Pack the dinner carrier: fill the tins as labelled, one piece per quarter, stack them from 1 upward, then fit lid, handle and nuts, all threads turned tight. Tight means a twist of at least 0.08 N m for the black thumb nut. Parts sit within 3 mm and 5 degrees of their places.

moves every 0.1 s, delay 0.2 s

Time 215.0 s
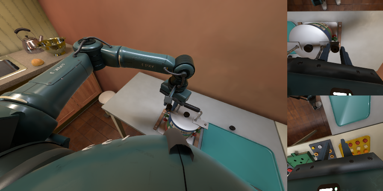C549 R636587227500600500555500583037e603534159 L530599317500600500422500562032e455540327 E516549

L500500500500444500500
L500500500500444500500e500498501
L500500500500445500500
L500500500500445500500
L500500500500447500500
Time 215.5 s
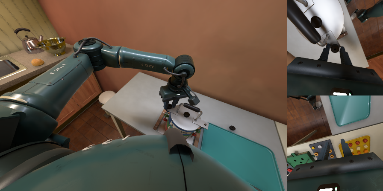C549 R636587227500600500555500583037e603534159 L530599317500600500406500465032e455541327 E516549

L500500500500463500500
L500500500500481500500
L500500500500493500500
hold
hold
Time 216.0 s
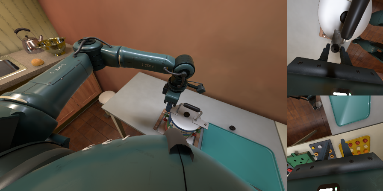C549 R636587227500600500555500583037e603534159 L530599317500600500457500410032e455540327 E516549

L500500500500501500491
hold
L500500500500500500500
hold
hold
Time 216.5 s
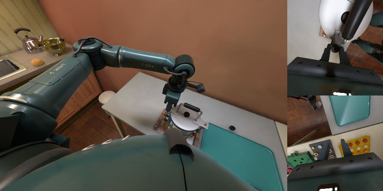C549 R636587227500600500555500583037e603534159 L530599317500600500458500409026e455540327 E516549

hold
L500500500500523500500
L500500500500546500500
L499500500500555500500
L499500500500555500500
L499500500500556500500
L499500500500556500500
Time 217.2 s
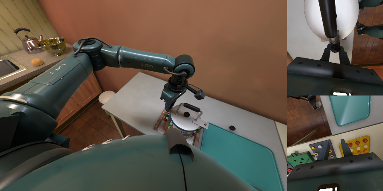C549 R636587227500600500555500583037e603534159 L530599317500600500418500443026e455541327 E516549

L499500500500556500500
L499500500500555500500
L499500500500555500500
L499500500500555500500
L499500500500556500500
